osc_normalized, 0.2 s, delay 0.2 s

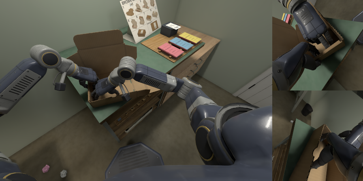R 426 60 835, 25 3 -97, -2 100 2, 96, tips 14 -12 122, 24 106 124, 6 105 126, -10 40 66, -22 39 59. L 488 138 863, 17 23 -96, -9 97 22, 13, tips 14 -36 123, 23 -64 124, 6 -64 124, -10 -42 56, -22 -42 51. Base. Head -14 54. Camera 102 -19 1298, 56 -14 -81, -25 -97 0

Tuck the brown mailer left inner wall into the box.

[-0.001, 0.002, 0.000, 0.000, 0.000, 0.000, -1.00, 0.000, 0.000, 0.000, 0.000, -0.011, 0.003, 0.000, 0.006, 0.000, 0.000, 0.000, 0.000, 0.000, 0.000, 0.000, -0.017, 0.007, 0.123, -0.203, -0.065, 0.000, 0.36, 0.001, -0.005, 0.004, 0.006, 0.004, 0.002, 0.000, 0.000, 0.000, 0.001, 0.006, 0.025, 0.005, 0.006, 0.023, 0.000, 0.000, 0.000, 0.000, 0.000]
